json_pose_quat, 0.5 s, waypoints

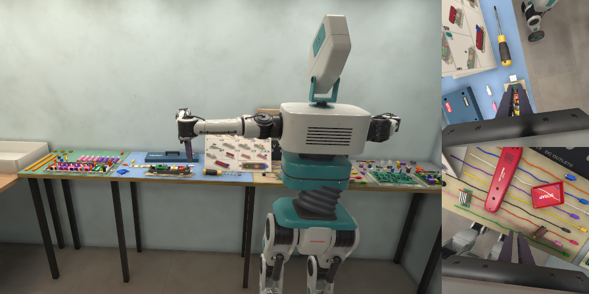R 320 -130 99, 0 0 -100, 28 -96 0, 12. L 330 587 96, 0 -11 -99, -100 9 -1, 13. Base. Camera -1080 388 712, 93 2 -35, 3 -100 2
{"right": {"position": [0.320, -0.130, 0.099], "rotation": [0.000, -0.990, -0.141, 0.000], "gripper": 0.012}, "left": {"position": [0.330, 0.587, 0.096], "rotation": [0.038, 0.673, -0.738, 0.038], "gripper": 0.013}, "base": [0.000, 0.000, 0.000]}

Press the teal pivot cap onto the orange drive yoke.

{"left": {"position": [0.337, 0.630, 0.073], "rotation": [0.040, 0.705, -0.707, 0.038], "gripper": 0.000}}
